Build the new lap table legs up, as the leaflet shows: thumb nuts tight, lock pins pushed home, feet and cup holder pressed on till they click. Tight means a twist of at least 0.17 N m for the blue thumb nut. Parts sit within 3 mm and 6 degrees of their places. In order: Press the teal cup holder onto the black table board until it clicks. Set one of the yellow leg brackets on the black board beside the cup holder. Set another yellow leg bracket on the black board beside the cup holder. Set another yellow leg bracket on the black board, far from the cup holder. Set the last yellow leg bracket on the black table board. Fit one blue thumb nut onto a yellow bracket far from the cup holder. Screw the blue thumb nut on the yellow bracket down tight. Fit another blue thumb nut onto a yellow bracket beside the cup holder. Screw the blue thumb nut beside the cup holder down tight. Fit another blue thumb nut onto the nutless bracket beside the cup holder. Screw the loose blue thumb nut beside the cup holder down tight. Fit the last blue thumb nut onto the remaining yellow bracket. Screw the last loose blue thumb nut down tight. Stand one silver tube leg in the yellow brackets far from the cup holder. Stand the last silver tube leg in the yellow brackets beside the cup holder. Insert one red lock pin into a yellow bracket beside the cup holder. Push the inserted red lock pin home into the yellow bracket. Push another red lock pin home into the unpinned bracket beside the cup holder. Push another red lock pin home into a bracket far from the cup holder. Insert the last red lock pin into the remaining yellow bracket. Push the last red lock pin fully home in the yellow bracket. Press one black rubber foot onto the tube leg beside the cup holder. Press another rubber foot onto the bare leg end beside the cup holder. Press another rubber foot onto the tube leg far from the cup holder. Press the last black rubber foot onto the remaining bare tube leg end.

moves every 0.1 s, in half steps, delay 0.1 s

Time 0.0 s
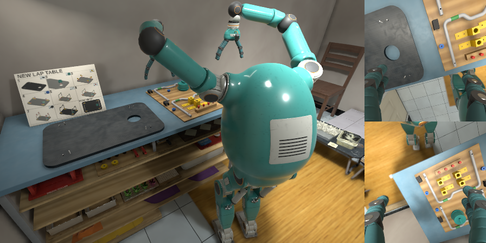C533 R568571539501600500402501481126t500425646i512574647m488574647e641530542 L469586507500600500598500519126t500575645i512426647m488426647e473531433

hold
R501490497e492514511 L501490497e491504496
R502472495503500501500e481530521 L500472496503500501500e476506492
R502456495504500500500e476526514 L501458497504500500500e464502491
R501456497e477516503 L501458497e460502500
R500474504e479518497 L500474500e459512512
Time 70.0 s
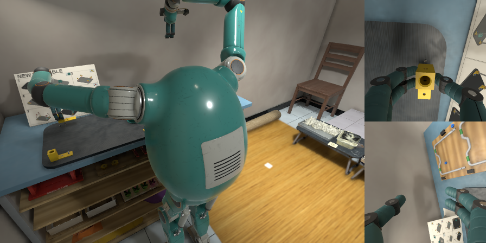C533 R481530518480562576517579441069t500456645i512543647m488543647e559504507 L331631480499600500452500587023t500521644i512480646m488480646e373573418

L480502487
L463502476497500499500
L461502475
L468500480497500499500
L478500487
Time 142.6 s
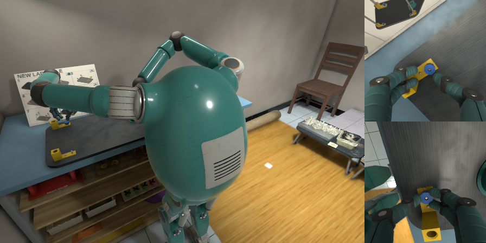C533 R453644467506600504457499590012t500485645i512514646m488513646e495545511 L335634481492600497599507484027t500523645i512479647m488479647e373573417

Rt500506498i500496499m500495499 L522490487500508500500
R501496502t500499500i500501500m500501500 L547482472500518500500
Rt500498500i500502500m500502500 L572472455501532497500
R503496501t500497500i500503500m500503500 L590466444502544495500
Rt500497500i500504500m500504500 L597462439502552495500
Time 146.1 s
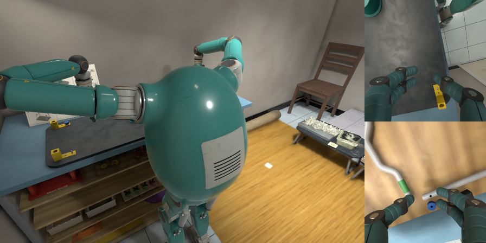C533 R529633595499600500476500597038t500472645i512527646m488527646e570554535 L400610440500600501521501402027t500523645i512479647m488479647e378549369

R552526523500502500500
R525514514
hold
R500500500
hold
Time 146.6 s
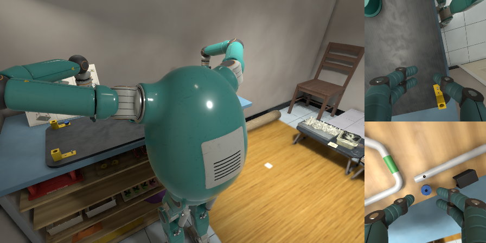C533 R539638599499600500477500597038t500472645i512527646m488527646e574558535 L400610440500600501521501402027t500523645i512479647m488479647e378549369

R500502500t500503500i500496500m500496500
R498512501499500498500t500504500
R496524500t500504500i500496500m500496500
R496530500t500504500i500496500m500496500
R498530501502498499500t500504500i500496500m500496500
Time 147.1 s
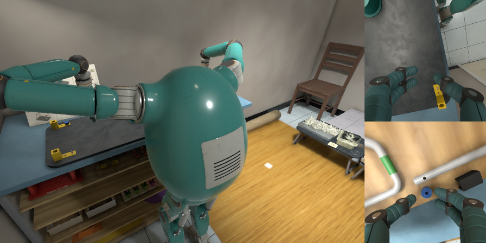C533 R538642599499600500477500597030t500476645i512523646m488523646e572561536 L400610440500600501521501402027t500523645i512479647m488479647e378549369

R500524500t500504500i500496500m500496500
R500516500500500500500t500504500i500496500m500496500
R500508500t500504500i500496500m500496500
Rt500504500i500496500m500496500
Rt500504500i500496500m500496500
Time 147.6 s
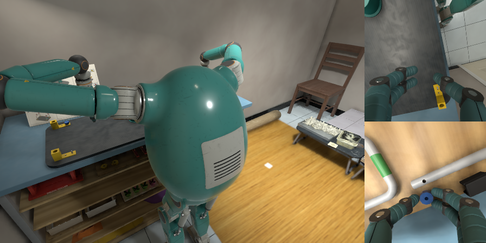C533 R538646599500600500477500597018t500482645i512518646m488517646e572562536 L400610440500600501521501402027t500523645i512479647m488479647e378549369

R500500500t500504500i500496500m500496500
Rt500501500i500499500m500499500
Rt500505498i500496499m500496499
Rt500511495i500492497m500492497
Rt500515493i500489495m500489495
R500498500t500513494
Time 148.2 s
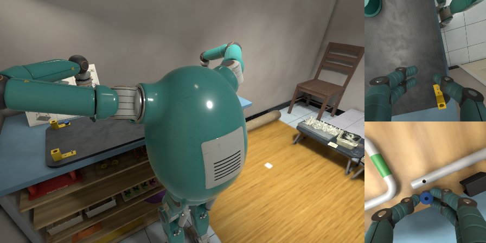C533 R538646599500600500477500597015t500484645i512516647m488515647e572562536 L400610440500600501521501402027t500523645i512479647m488479647e378549369

R500480500t500513495i500488496m500489496
R504456498500496500500m500491497
R516432496500482500500
R530418494500466500500e530456485
R541404493500452500500e537454480
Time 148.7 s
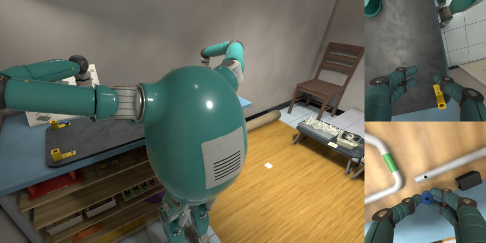C533 R541635599500600500468500595012t500486644i512516647m488513645e576555534 L399610440500600501521501402027t500523645i512479647m488479647e378549369

R545398491500442500500e538458477
R547394490500434500500i500487495
R547398490499428498500
R545400491499426498500
R545402491500426500500
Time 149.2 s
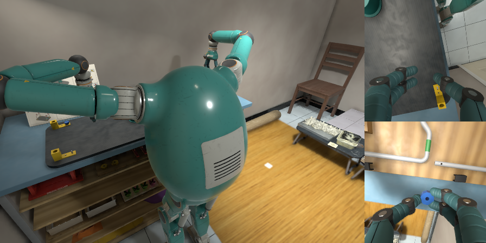C533 R553606596500600500420500560011t500486644i512516647m488512645e586546527 L400610440500600501521501402027t500523645i512479647m488479647e378549369

R544406489500424500500
R544410485500424500500
R543412479502424499500e516474483
R543418470502424499500e522474476
R540436451499424498500e539482465
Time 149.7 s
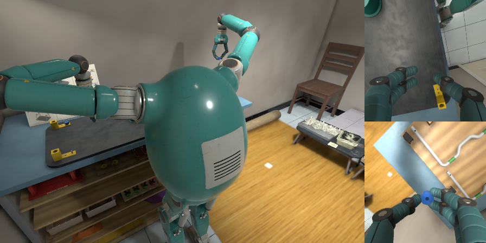C533 R565581592499600501400499493012t500486644i512516647m488512645e591539522 L400610440500600501521501402027t500523645i512479647m488479647e378549368

R533466432499424498500
R518498424500426500500
R500538424500426500500
R481566434500426500500
R468580444500424500500
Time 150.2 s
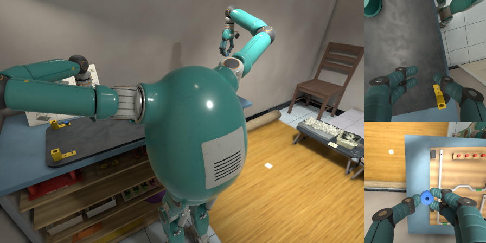C533 R570580573500600501429500429012t500486644i512516647m488512645e608543510 L400610440500600501521501402027t500523645i512479647m488479647e378549369

R463590453500424500500
R460594460498426501500i500486494m500494498
R456598461498428501500
R457598463500432500500
R457596463500440500500
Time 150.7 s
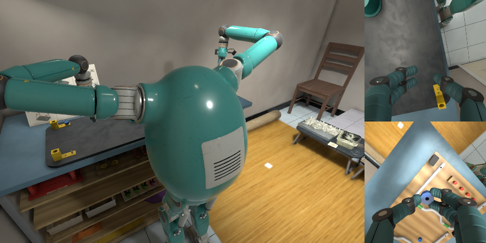C533 R560603562500600500486500401011t500486644i512516646m488512645e611545507 L400610440500600501521501402027t500523645i512479647m488479647e378549369

R459590467500448500500
R467570474501462502500
R477550480499474503500
R490524489t500510496i500488495m500496499
R498508496500496500500t500508497i500489496m500498499
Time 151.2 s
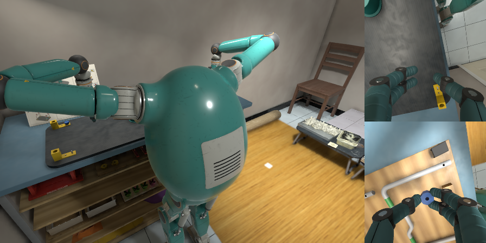C533 R550625554500600499530500405011t500486644i512516646m488512645e609547510 L400610440500600501521501402027t500523645i512479647m488479647e378549369

hold
hold
hold
hold
R501498502
hold
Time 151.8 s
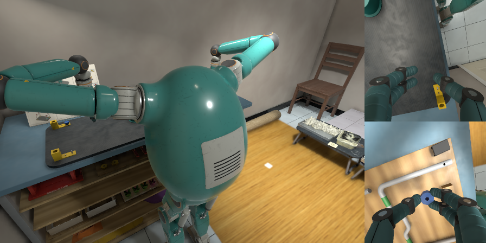C533 R550625553500600500531500405012t500485645i512516646m488512645e609547510 L400610440500600501521501402027t500523645i512479647m488479647e378549369

R501500502
hold
hold
hold
B500500504
B500501515
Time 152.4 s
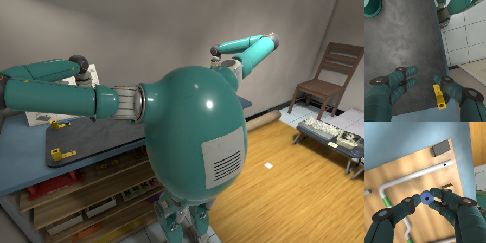C533 R550625554500600500531500405012t500485645i512516646m488513645e609547511 L399610440500600501521501402027t500523645i512479647m488479647e378549368

B501503531
B501506546
B501507558
B502508565
B502508569
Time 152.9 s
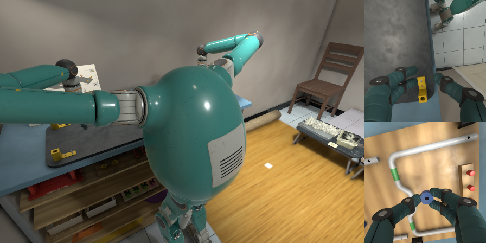C533 R526625558500600500546500411013t500485645i512516646m488514646e594547522 L395610422500600501536501407027t500523645i512479647m488479647e383549351

Rt500509496i500488495m500495499 B501508568
Rt500510496 B501507562
B501506554
B501505542
Rt500511496i500488495m500494498 B501503527
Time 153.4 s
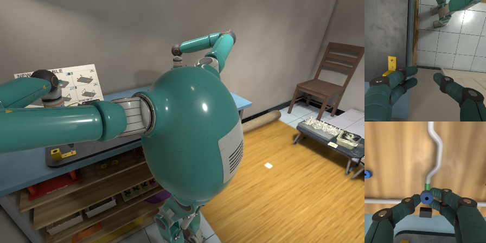C533 R487625556500600500566500425013t500485645i512516646m488513646e558547540 L393610392500600501558501419027t500523645i512479647m488479647e402549318

B500501512
Ri500487495 B500501510
Rt500512495 B502502521
B503504537
Rm500494498 B504505551
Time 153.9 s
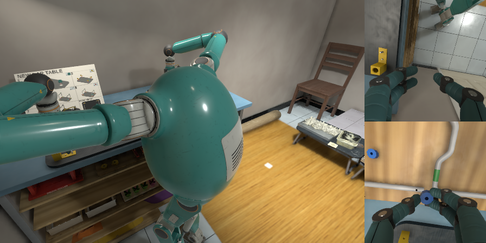C533 R474625554500600500572500431012t500485645i512515646m488513646e546547543 L395610383500600501565501424027t500523645i512479647m488479647e409549310

Rt500513495m500493498 B504506561
B504506568
Ri500486495 B505506570
B505506567
R498500501 B504506560
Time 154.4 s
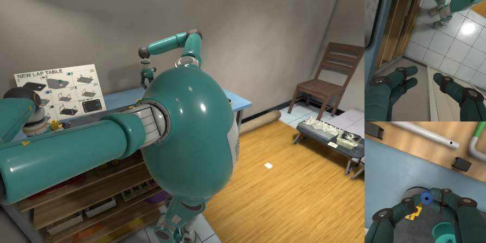C533 R436625542500600500587500451012t500485645i512515646m488513646e509547549 L402610356499600501581501442027t500523645i512479647m488479647e434549289

B503505551
B502504539
B502502523
hold
hold
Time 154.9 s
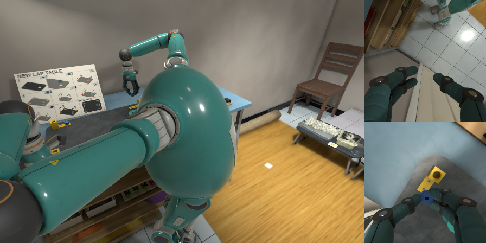C533 R419625532500600500592500462012t500485645i512515646m488513646e490547548 L408610343499600501588501453027t500523645i512479647m488479647e448549280

hold
hold
hold
hold
hold
R491522491500498500500
